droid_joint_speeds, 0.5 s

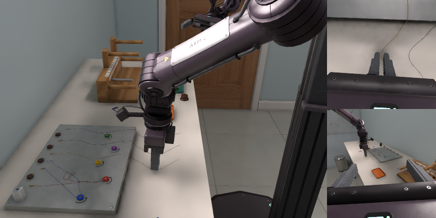R joints 12 76 -76 92 18 63 -143, 327 -233 1039, 25 96 -7, 96 -25 10, 110. L joints -6 51 -32 88 -45 -38 -89, 315 342 820, 5 2 -100, 18 -98 -1, 8. Torso joints 946. Base. Camera 113 944 1327, 25 -84 -48, -96 -29 0

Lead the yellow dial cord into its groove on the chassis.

[0.00, 0.00, 0.00, 0.00, 0.00, 0.00, 0.00, 0.00, 0.07, -0.06, -0.01, -0.12, -0.08, 0.03, -0.03, 0.92, 0.000, 0.000, 0.000, 0.000]
